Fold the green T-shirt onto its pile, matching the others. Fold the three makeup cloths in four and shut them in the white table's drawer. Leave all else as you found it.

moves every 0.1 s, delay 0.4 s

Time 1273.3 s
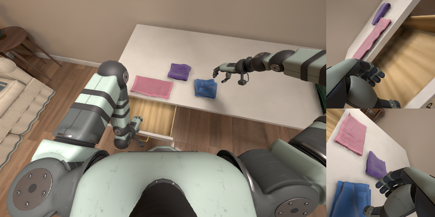C566 R576628351499600500429500570036t513515604i518564605m503564605r490564602e609540278 L466671306503599516480516403052t513492605i518429605m504428605r489428602e457567311 E500566

R499498500 L507480536497504501500e511467491
R498497500 L507478536496505500500
R498497500 L507478534496506500500
R498498500 L505481529497510501500
R498498500 L505483525498514501500
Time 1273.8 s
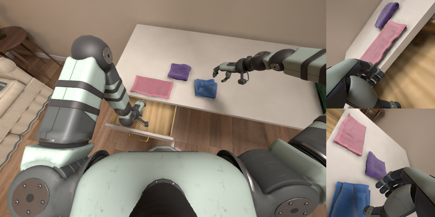C566 R576628351499600500429500570036t513515604i518564605m503564605r490564602e609540278 L470663325502599512477512403052t513493605i518428605m504428605r489428602e456548308 E500566

R498498500 L505484522498517501500
R499498500 L506484522498519501500
R499498500 L505485520498518501500
L505486519498518501500
R498498500 L504487518498519501500
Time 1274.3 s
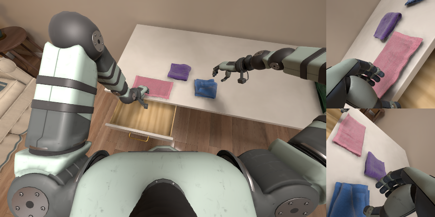C566 R576627352499600500429500570036t513515604i518564605m503564605r490564602e608539278 L473653342502600505458506409052t513493605i518428605m504428605r489428602e455538305 E500566

L504489517498519500500
R499498499 L503491513499518500500
R499498499 L502493509500518500500
R499498499 L502494508500518500500
L503494508500518500500
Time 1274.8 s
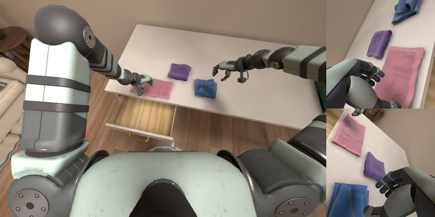C566 R575627353499600500429500570036t513515604i518564605m503564605r490564602e608539279 L476645353500600501429501430052t513493605i518428605m504428605r489428602e451537305 E500566

L503494508500519499500
R499499500 L502494507500519499500
L502495507500518500500
R498498499 L503495507500518500500
L504494507500519499500
